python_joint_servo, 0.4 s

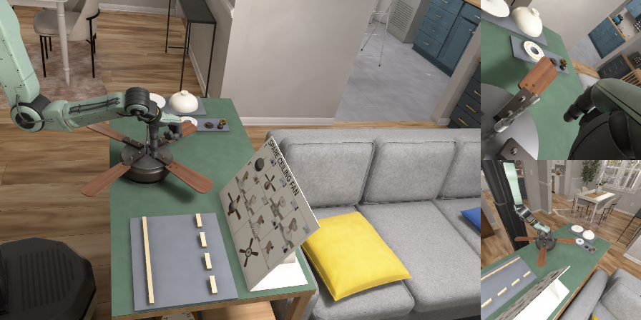R joints 29 6 109 31 -88 -61, 553 -134 151, 13 -11 -99, 81 58 4, 76, tips 20 -8 149, 20 121 149, 8 53 90, -14 48 79. Torso joints 803. Base. Camera 172 -1248 1014, 43 68 -60, 89 -42 16
arm.servo_j([0.504, 0.103, 1.899, 0.541, -1.533, -1.065])
arm.gripper.move(0.076)
arm.move_thumb(0.020, -0.008, 0.149)
arm.move_index(0.020, 0.121, 0.149)
arm.move_middle(0.008, 0.053, 0.090)
arm.move_ring(-0.014, 0.048, 0.079)
torso.move(0.803)
base.move(0.000, 0.000, 0.000)

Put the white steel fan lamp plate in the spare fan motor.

arm.servo_j([0.360, 0.104, 1.879, 0.609, -1.394, -1.060])
arm.gripper.move(0.052)
arm.move_thumb(0.019, 0.010, 0.149)
arm.move_index(0.020, 0.105, 0.150)
arm.move_middle(0.008, 0.052, 0.090)
arm.move_ring(-0.014, 0.048, 0.080)
